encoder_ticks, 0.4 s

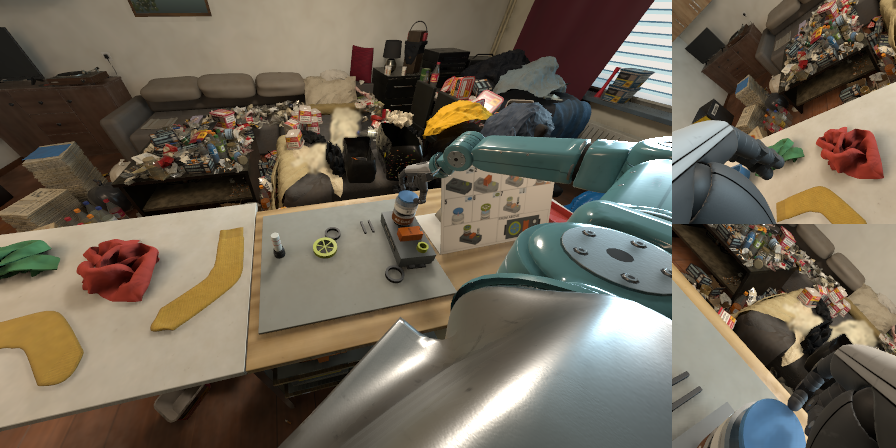R joints 87 104 -99 101 75 -38 26, 371 -597 166, 2 4 -100, 94 -34 0, 34, tips 15 14 112, 15 80 112, 7 45 63. L joints 125 50 -73 101 89 -103 50, 450 250 526, 0 0 -100, -100 0 0, 96, tips 15 12 123, 21 -106 124, 4 -106 125. Torso joints 386. Head -42 45. Camera 104 -54 595, 53 -47 -70, -67 -75 0
3043,3234,917,3198,2902,1610,2339,34,15,14,112,15,80,112,7,45,63,3472,2616,1219,3193,3056,875,2616,96,15,12,123,21,-106,124,4,-106,125,386,1573,2555

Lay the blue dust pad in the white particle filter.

3030,3222,897,3189,2886,1642,2353,19,15,18,111,15,76,111,7,44,63,3472,2616,1219,3193,3056,875,2617,96,15,12,123,21,-106,124,4,-106,125,386,1574,2555
